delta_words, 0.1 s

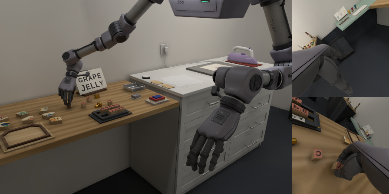R -418 508 1280, -14 99 1, -6 0 -100, 23, tips 15 25 125, 22 63 125, 5 64 125, -11 40 66, -27 38 59. L 168 377 569, 0 100 0, 79 0 61, 96, tips 15 12 123, 26 -105 124, 5 -106 125, -16 -106 122, -40 -102 103. Base. Camera 544, 0 35 94, 100 -1 0

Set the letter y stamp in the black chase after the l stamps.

R right 21 up 22 near 11 ccw 4 close 17t502520494i499492498m500494498r500500498l500500497 L right 0t500500500 B500500500
